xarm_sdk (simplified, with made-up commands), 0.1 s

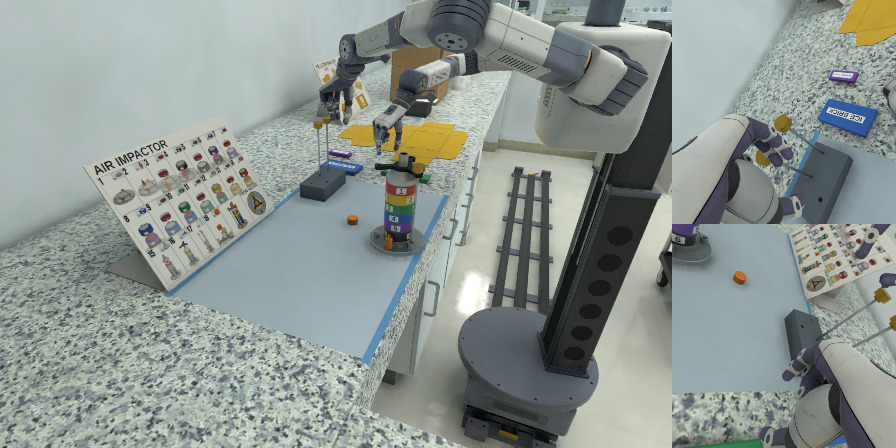R 539 -109 114, 0 0 -100, 66 75 0, 37, tips 15 11 125, 15 82 125, 6 44 74, -10 40 66, -21 39 60. L 667 19 243, -1 0 -100, -71 70 0, 38, tips 15 -20 124, 23 -73 125, 6 -73 125, -10 -40 66, -22 -39 60. Base. Camera 390 1183 567, 21 -84 -49, -97 -24 0
right.set_servo_cartesian([539.4, -109.5, 113.7, 179.9, -0.1, 138.9])
right.set_gripper_position(326)
right.move_thumb(14.6, 11.2, 124.6)
right.move_index(14.6, 82.3, 125.3)
right.move_middle(6.2, 43.7, 74.2)
right.move_ring(-10.0, 40.3, 65.9)
right.move_little(-21.1, 39.4, 59.8)
left.set_servo_cartesian([666.6, 19.0, 242.5, 179.7, -0.2, -134.8])
left.set_gripper_position(334)
left.move_thumb(15.2, -20.5, 124.3)
left.move_index(23.4, -73.0, 125.2)
left.move_middle(5.8, -73.3, 125.4)
left.move_ring(-10.1, -40.0, 65.7)
left.move_little(-21.5, -38.7, 59.9)
base.move(0.0, 0.0, 0.0)

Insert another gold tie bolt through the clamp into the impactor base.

right.set_servo_cartesian([539.7, -109.4, 113.6, 179.8, -0.1, 138.9])
right.set_gripper_position(325)
right.move_thumb(14.6, 11.3, 124.6)
right.move_index(14.7, 82.3, 125.3)
right.move_middle(6.2, 43.7, 74.3)
right.move_ring(-10.0, 40.2, 65.4)
right.move_little(-21.7, 39.5, 59.4)
left.set_servo_cartesian([708.3, 12.1, 251.0, 179.9, 0.0, -130.3])
left.set_gripper_position(329)
left.move_thumb(15.1, -20.8, 123.8)
left.move_index(23.5, -72.3, 125.1)
left.move_little(-21.3, -38.6, 60.0)
base.move(0.0, 0.1, 0.0)
